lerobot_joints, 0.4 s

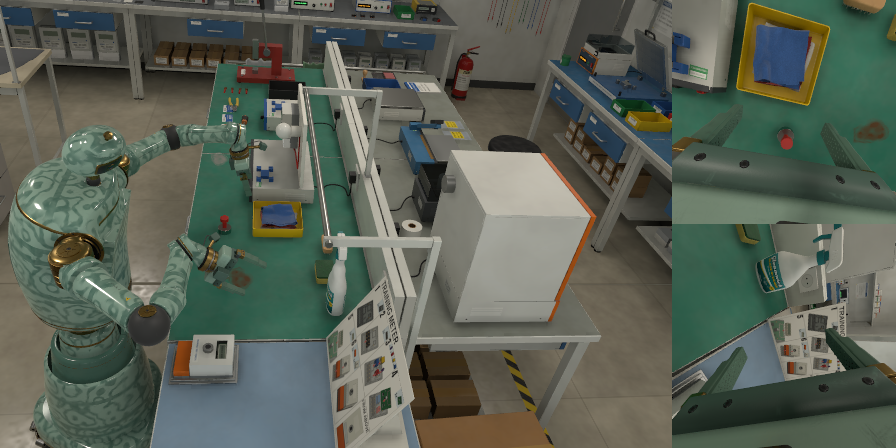R joints 105 51 -93 137 62 -103 33, 542 -181 1022, 87 0 -50, 50 -1 87, 110. L joints 88 64 -59 104 122 -122 77, 532 372 992, 23 0 -97, -1 -100 -1, 110. Torso joints 247. Base. Camera 533 -1404 2107, 15 80 -58, 99 -12 9
{"right_j1.pos": 105.0, "right_j2.pos": 51.3, "right_j3.pos": -93.4, "right_j4.pos": 137.2, "right_j5.pos": 62.5, "right_j6.pos": -102.8, "right_j7.pos": 32.6, "right_grip.pos": 100, "left_j1.pos": 87.5, "left_j2.pos": 64.4, "left_j3.pos": -58.7, "left_j4.pos": 103.7, "left_j5.pos": 122.0, "left_j6.pos": -122.0, "left_j7.pos": 76.7, "left_grip.pos": 100, "t1.pos": 247.3, "forward.pos": 0.0, "left.pos": 0.0, "turn_left.pos": 0.0}

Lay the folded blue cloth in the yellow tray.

{"right_j1.pos": 105.2, "right_j2.pos": 51.1, "right_j3.pos": -93.2, "right_j4.pos": 137.5, "right_j5.pos": 63.2, "right_j6.pos": -103.5, "right_j7.pos": 33.0, "right_grip.pos": 100, "left_j1.pos": 88.0, "left_j2.pos": 64.9, "left_j3.pos": -58.9, "left_j4.pos": 104.5, "left_j5.pos": 122.8, "left_j6.pos": -122.4, "left_j7.pos": 77.6, "left_grip.pos": 100, "t1.pos": 247.3, "forward.pos": 0.0, "left.pos": 0.0, "turn_left.pos": 0.0}
